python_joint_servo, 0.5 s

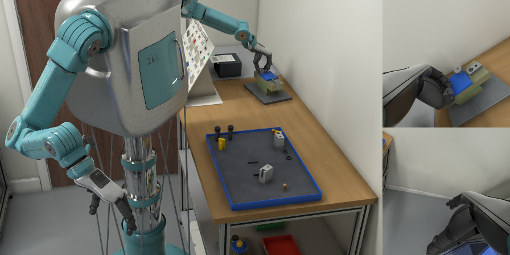R joints -22 29 46 124 53 -83 -15, 287 -482 1093, 0 0 -100, 100 0 0, 96, tips 15 -12 123, 21 106 124, 4 106 125. L joints -50 50 36 74 51 -30 31, 144 738 958, -1 -1 -100, -55 -83 1, 15, tips 16 -33 123, 24 -63 125, 5 -63 125. Torso joints 514. Base. Camera 910 -1150 1888, -44 73 -52, 86 51 -1
right.servo_j([-0.389, 0.504, 0.801, 2.156, 0.922, -1.447, -0.262])
right.gripper.move(0.096)
right.move_thumb(0.015, -0.012, 0.123)
right.move_index(0.021, 0.106, 0.124)
right.move_middle(0.004, 0.106, 0.125)
left.servo_j([-0.872, 0.880, 0.632, 1.295, 0.890, -0.529, 0.546])
left.gripper.move(0.015)
left.move_thumb(0.016, -0.033, 0.123)
left.move_index(0.024, -0.063, 0.125)
left.move_middle(0.005, -0.063, 0.125)
torso.move(0.514)
base.move(0.000, 0.000, 0.000)

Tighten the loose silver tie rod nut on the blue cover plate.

right.servo_j([-0.389, 0.505, 0.801, 2.158, 0.922, -1.449, -0.260])
left.servo_j([-0.761, 0.891, 0.678, 1.031, 1.709, -0.615, -0.735])
left.gripper.move(0.001)
left.move_thumb(0.016, -0.048, 0.119)
left.move_index(0.023, -0.055, 0.123)
left.move_middle(0.006, -0.056, 0.122)
